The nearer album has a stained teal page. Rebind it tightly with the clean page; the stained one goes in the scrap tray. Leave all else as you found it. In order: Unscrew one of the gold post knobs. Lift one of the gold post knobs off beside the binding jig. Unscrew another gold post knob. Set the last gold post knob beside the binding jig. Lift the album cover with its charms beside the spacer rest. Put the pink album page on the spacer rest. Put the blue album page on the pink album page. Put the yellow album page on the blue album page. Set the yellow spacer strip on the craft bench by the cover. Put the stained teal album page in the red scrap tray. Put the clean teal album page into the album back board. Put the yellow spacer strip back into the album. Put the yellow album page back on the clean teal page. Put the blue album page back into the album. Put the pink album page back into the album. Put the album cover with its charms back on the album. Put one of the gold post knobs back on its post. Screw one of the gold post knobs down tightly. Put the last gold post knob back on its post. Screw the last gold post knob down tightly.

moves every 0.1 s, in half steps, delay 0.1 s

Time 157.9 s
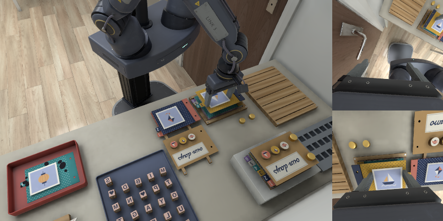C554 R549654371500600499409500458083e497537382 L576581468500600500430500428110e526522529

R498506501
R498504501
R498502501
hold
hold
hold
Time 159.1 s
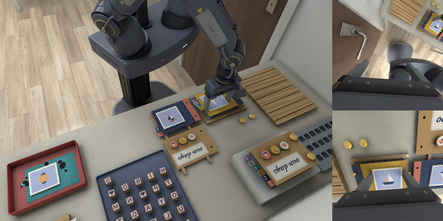C554 R549659371500600499409500458083e501539381 L576581468500600500430500428110e526522529

hold
R500500500500500500515
hold
hold
hold
hold
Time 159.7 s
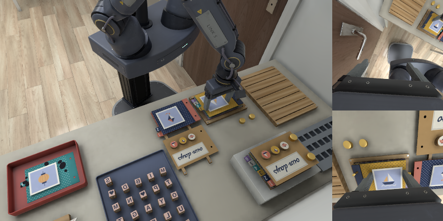C554 R549659371500600500409500458083e501540381 L575581468500600500430500428110e526522529

R497498499
R498496501
R498494501
R498492501
R498488501
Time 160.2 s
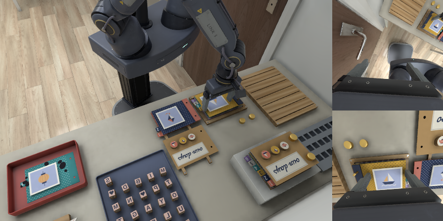C554 R549659371500600500409500458098e500539381 L576581468500600500430500428110e526522529

R493476499
R486460496
R463456486
R431470474
R400486459
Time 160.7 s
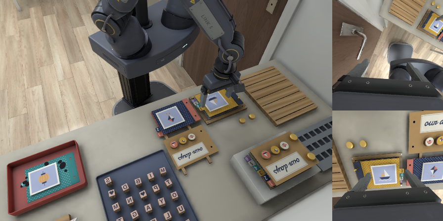C554 R544651369500600499409500458098e495535382 L576581468500600500430500428110e526522529

R382494451
R376498450
R374500451
R395510460
R422526470
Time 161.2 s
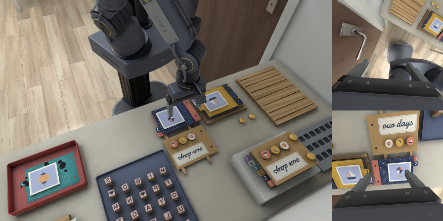C554 R515651357500600500409500458098e475529378 L575581468500600500430500428110e526522529

R451538481
R477540492
R495530498500500500500
R498516501
hold
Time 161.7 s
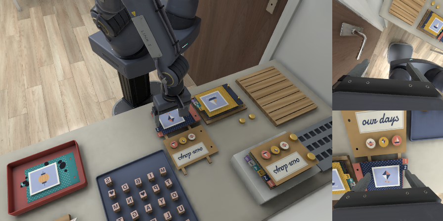C554 R506659354500600500409500458098e473531373 L576581468500600500430500428110e527522529

hold
hold
R504500503
R506504503
R506510503
R504512503
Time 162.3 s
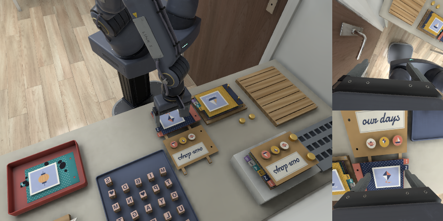C554 R507660354500600500409500458098e474532372 L575581468500600500430500428110e527522529

R501512502
R499510503
R498506501
hold
hold
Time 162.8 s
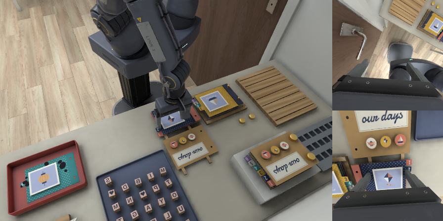C554 R507663354500600500409500458098e477534371 L575581468500600500430500428110e527522529

hold
R498498501500498500479
hold
hold
hold
hold
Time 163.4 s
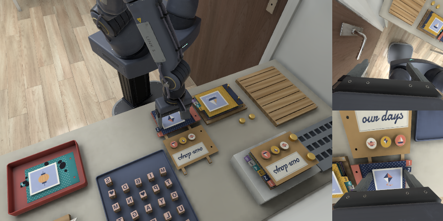C554 R507663354500600500410500457083e477534371 L575581468500600500430500428110e527522529

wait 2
R499496503
R499494503500500500490
R498490501
R498478501
R498460501
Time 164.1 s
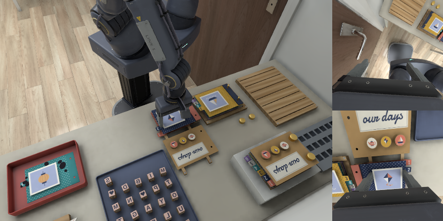C554 R507661354500600500410500457083e476533371 L575581468500600500430500428110e527522529

R507448505
R522448511
R548462521
R577480531500502500500
R598492537e556512506
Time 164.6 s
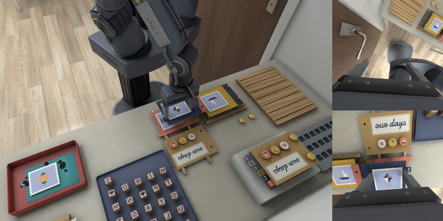C554 R514651357500600500410500457083e472528377 L575581468500600500430500428110e527522529

R604500543
R597500540
R583498534
R562500525
R539504517
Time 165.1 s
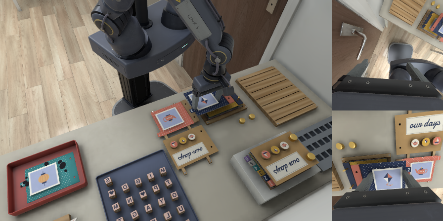C554 R539650366500600500409500458083e488532380 L576581468500600500430500428110e526522529

R519504510
hold
R500498500
hold
hold
hold
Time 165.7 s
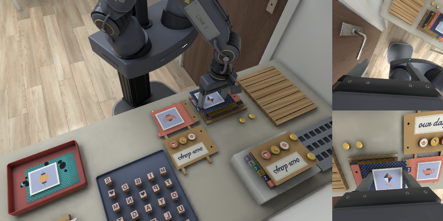C554 R543651368500600500409500458083e492534380 L576581468500600500430500428110e526522529

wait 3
R507498505
R519498510
R527500515
R527502515
R517504509
R507504505
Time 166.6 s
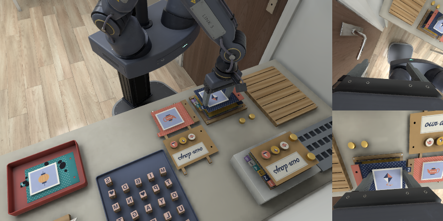C554 R547651370500600500409500458083e495535382 L576581468500600500430500428110e526522529

R501504502
R499504503
R498506501
hold
R497504499
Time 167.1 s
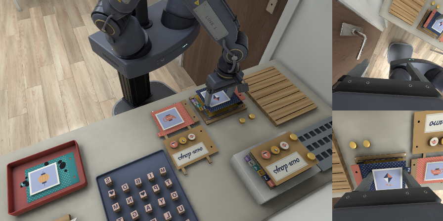C554 R549653371500600500409500458083e497536382 L576581468500600500430500428110e526522529

hold
R498504501
R500504500500498500500
R500504500
R498502501
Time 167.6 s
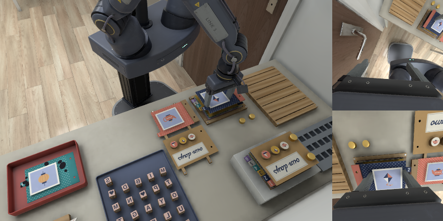C554 R549654371500600500410500457083e498537381 L576581468500600500430500428110e526522529

R498502501
R498504501
hold
hold
hold
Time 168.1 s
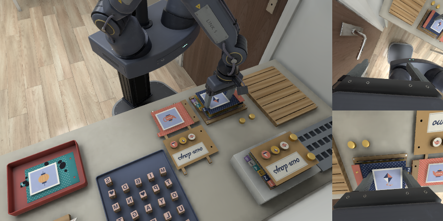C554 R549655371500600500410500457083e498538381 L576581468500600500430500428110e526522529

R498506501
R498512501
R497514499
R497508499
R498504501
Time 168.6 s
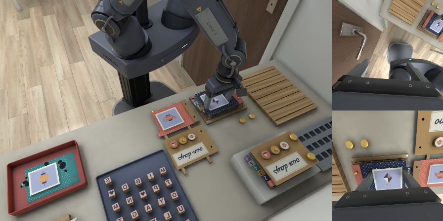C554 R549658370500600500410500457083e499539381 L576581468500600500430500428110e526522529

hold
hold
hold
R498500501500500500515
hold
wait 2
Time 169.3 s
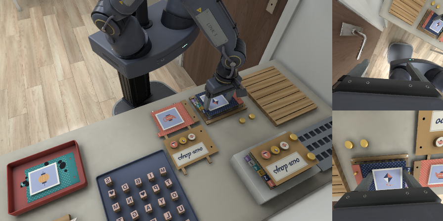C554 R549658371500600500410500457092e500539381 L576581468500600500430500428110e526522529

hold
hold
R498496501
R498494501
R498490501
R497488499
